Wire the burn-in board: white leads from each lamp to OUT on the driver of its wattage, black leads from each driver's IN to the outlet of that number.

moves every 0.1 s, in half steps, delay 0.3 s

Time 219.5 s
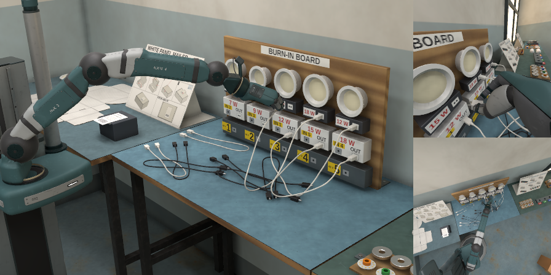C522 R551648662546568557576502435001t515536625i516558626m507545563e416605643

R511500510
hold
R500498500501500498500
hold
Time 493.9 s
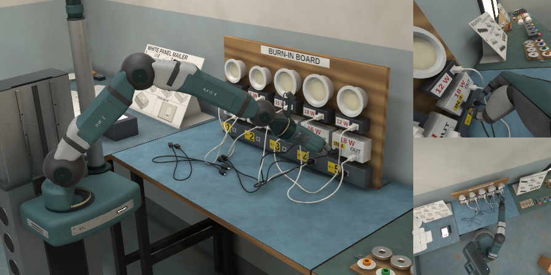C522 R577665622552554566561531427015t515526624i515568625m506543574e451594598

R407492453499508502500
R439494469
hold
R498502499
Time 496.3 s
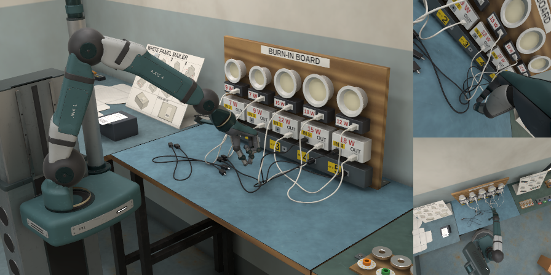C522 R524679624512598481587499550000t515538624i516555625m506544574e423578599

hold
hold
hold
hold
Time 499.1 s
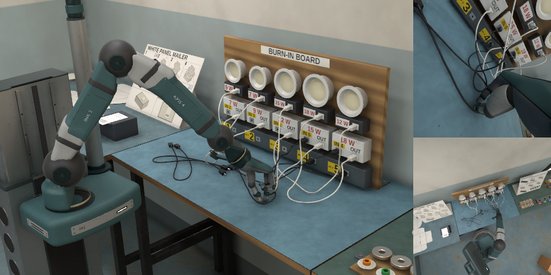C522 R534699607510597478591499540000t515538624i516554625m506544574e440586597

R523504451500510500500
R523504451500510500500
R524504451500510500500
R524504451500508500500
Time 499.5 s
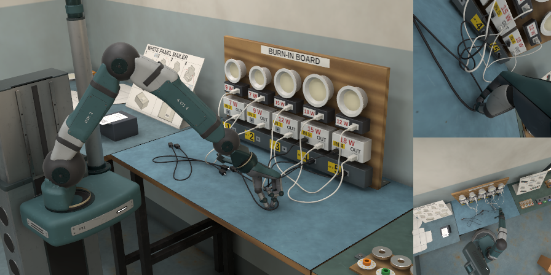C522 R537699599508597477594500535000t515538624i516555625m506544574e442588594

R524504451500508500500
R524504453499508502500i499503501
R526504454499508502500
R526504454500508500500
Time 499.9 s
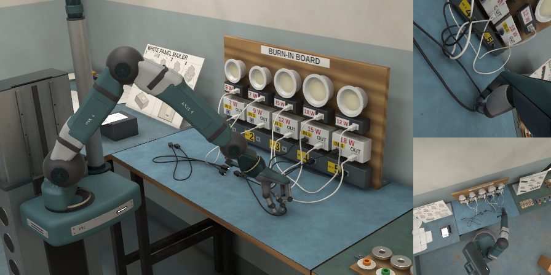C522 R543699589507597477596500528000t515538624i516555625m506544574e445590591

R523506455500508500500
R514506469
hold
Ri499504501
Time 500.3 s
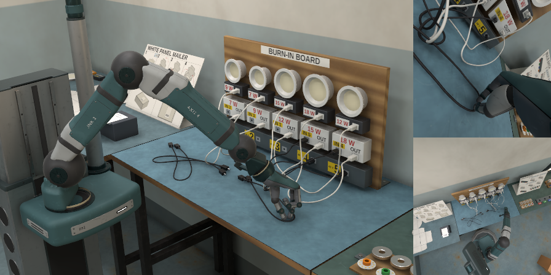C522 R548699581506597477597500523000t515538624i516555626m506544574e448592588

hold
hold
hold
hold
R508506479500502500500
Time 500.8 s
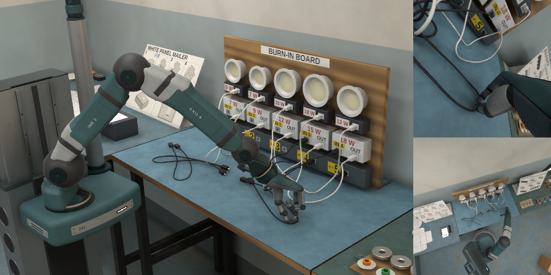C522 R549699579505597477598500522000t515538624i516555626m506544574e450593587

R513506464500506500500
R518506458500508500500t500500501
R518506458499506502500
R517506455499506502500
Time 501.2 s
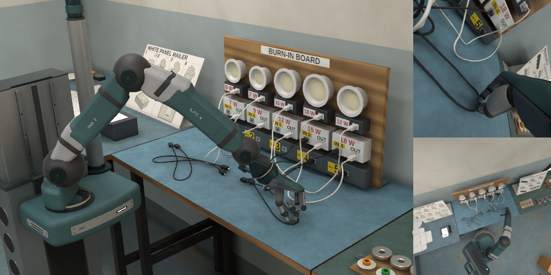C522 R550699578506597476598500521000t515538624i516555626m506544574e450593587

R519506454500506500500i500501500
R519508456500506500500t496499500
R519508456500506500500t495499499i500500499
R519508456500506500500t494499499
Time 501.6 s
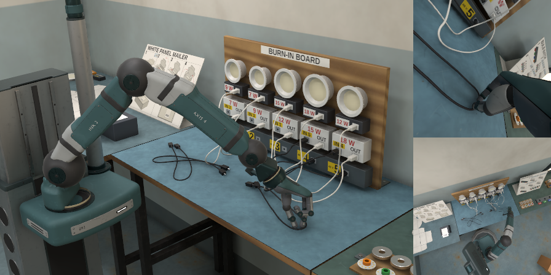C522 R553699569504597476599500516000t519539625i516558626m506544574e452596584

R518508458500506500500i500499500
R511506470t495500500i500499500
Rt498505499i501495499m500500499
Rt501510497i501492497m500500497
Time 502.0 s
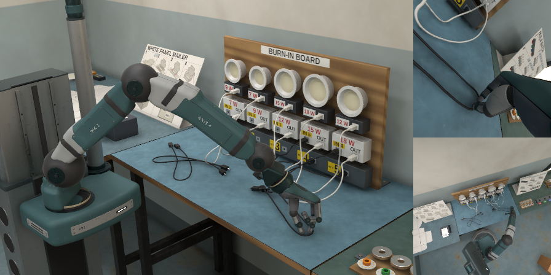C522 R557699561502597476599500512000t517538624i516557625m506544574e455599581

Rt502510497i502491497
R499504497500500500500t501497501i500502501m500500502
Rt500496501m500500502
Ri499503501m500500502
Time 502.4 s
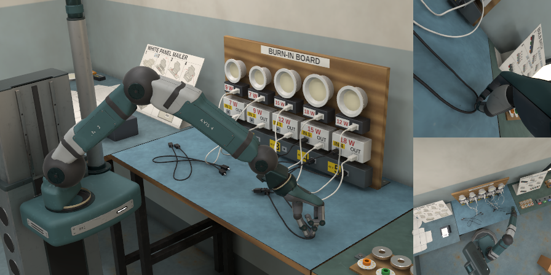C522 R558699558502597476599500511000t515542623i516553625m506544572e456600579

Rm500500501
Rt500498500i499504501
hold
R500504496t500498501i499505502
R504504489500502500500
R510504480i499506502
R513504475500504500500t500497501
R514504473
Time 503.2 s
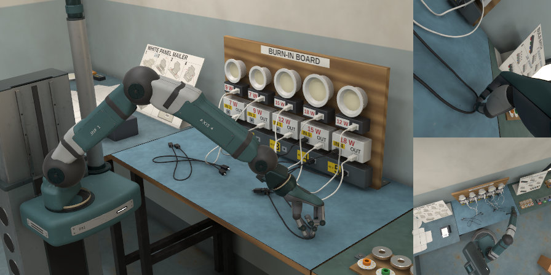C522 R558699558503597476599500511000t515539624i516553625m506543574e456600579

R514506473500504500500i499507501
R514506473500504500500
R514506473i499507501
R515506471500504500500i498507501
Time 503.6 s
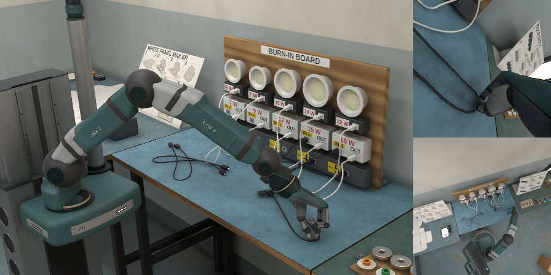C522 R561699555502597476600500509000t516539624i516553626m506543574e457602578

R515506471500504500500t497496501
R514506473
R509506482500502500500t496496500
Rt496496500i499505502
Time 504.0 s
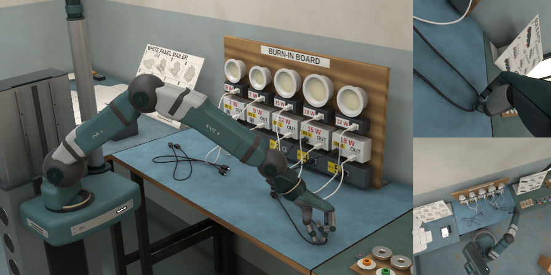C522 R564699550502597476600500506000t517539624i516556625m506543574e459605576

hold
hold
hold
hold
